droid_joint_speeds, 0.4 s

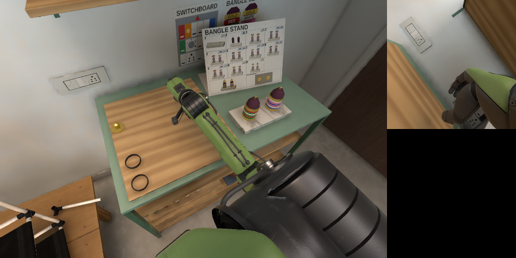R joints 10 24 107 -48 6, 613 -324 113, 53 -31 -79, 84 7 53, 41, tips 15 19 124, 21 75 125, 4 74 125, -12 75 121. Torso joints 656. Base. Head -37 53. Camera 109 -44 623, 48 -36 -80, -60 -80 0

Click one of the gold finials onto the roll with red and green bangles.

[0.52, -0.65, -0.18, -0.78, -0.50, 0.58, 0.000, 0.000, 0.000, 0.000, 0.000, 0.000, 0.000, 0.000, 0.000, 0.000, 0.000, 0.000, 0.000, 0.000, 0.000, 0.000, 0.00, 0.00]
